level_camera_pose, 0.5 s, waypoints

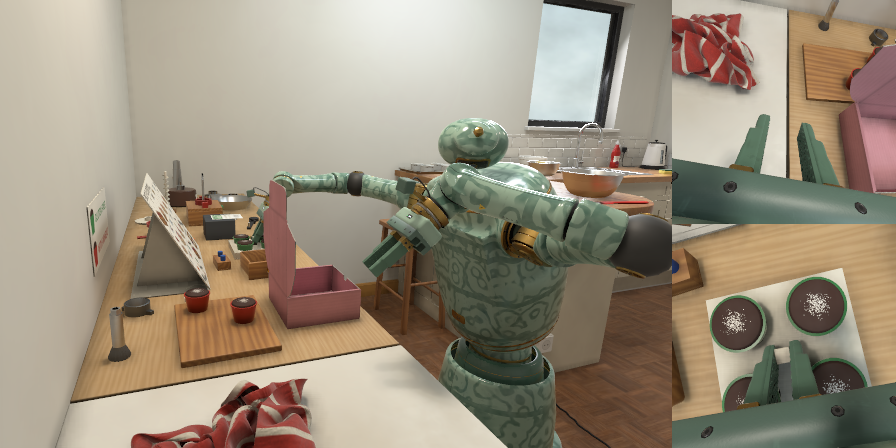R -267 402 1452, -44 88 -16, -35 -1 93, 13. L 76 253 752, -72 67 -16, -22 0 97, 30. Base. Camera 448, 1 23 97, 100 -3 0
R433600613456588484465499593013 L519563438428567484478500597030 B500500500

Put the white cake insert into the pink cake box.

R434584613456588485465498594010
